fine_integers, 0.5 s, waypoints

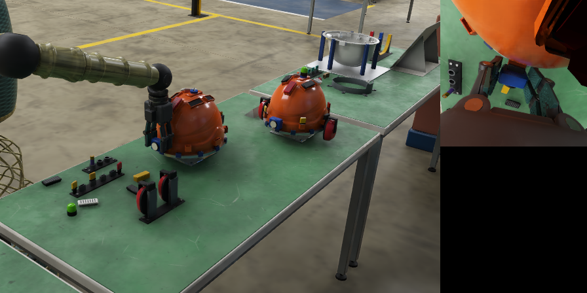R 625 -510 102, 1 0 -100, 57 -82 0, 53. Base. Camera 241 -2091 875, 32 84 -43, 94 -33 5
62547,-50970,10213,-29989,-9331,-168,5328,0,0,0

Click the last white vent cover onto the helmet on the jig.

62566,-50947,10835,-29995,-9341,-113,5810,-5,1,-4
